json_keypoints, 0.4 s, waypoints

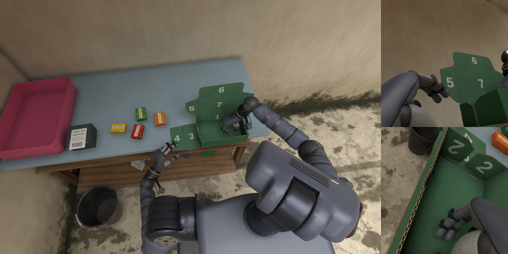R 534 -71 20, -3 -23 -97, 11 97 -23, 20, tips 15 28 125, 23 62 125, 6 65 125, -10 40 66, -21 39 60. L 435 224 25, 61 -77 -18, -36 -7 -93, 62, tips 15 -9 125, 24 -86 125, 6 -86 125, -10 -40 66, -21 -39 60. Base. Camera -15 152 972, 52 -1 -85, -5 -100 -2
{"right": {"points": [537.9, -44.3, 136.9, 532.2, -90.7, 24.5, 536.6, -52.0, 15.5], "thumb": [14.6, 28.3, 124.7], "index": [23.4, 61.5, 124.9], "middle": [6.4, 64.9, 124.9], "ring": [-9.9, 40.5, 65.7], "little": [-21.4, 38.6, 59.5]}, "left": {"points": [362.0, 317.0, 47.5, 419.9, 221.5, -12.7, 449.7, 226.8, 63.6], "thumb": [15.2, -8.6, 124.6], "index": [23.9, -85.6, 125.5], "middle": [6.4, -85.6, 125.1], "ring": [-9.8, -39.9, 66.1], "little": [-21.0, -39.3, 59.8]}, "base": [0.0, 0.0, 0.000]}

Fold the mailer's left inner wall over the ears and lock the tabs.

{"right": {"points": [539.3, -45.8, 116.3, 530.9, -104.8, 7.4, 537.4, -43.6, -7.8], "thumb": [14.8, 27.9, 123.8], "index": [27.3, 92.8, 127.1], "middle": [6.4, 81.9, 129.9], "ring": [-9.9, 40.6, 65.1], "little": [-21.2, 38.6, 59.7]}, "left": {"points": [395.1, 311.0, 44.1, 452.4, 215.6, -16.8, 482.9, 220.7, 59.3], "thumb": [15.2, -8.7, 124.9], "index": [23.1, -85.4, 125.5], "middle": [6.4, -85.5, 125.0], "ring": [-9.9, -39.9, 65.5], "little": [-20.8, -39.3, 60.0]}, "base": [0.2, 0.0, 0.000]}
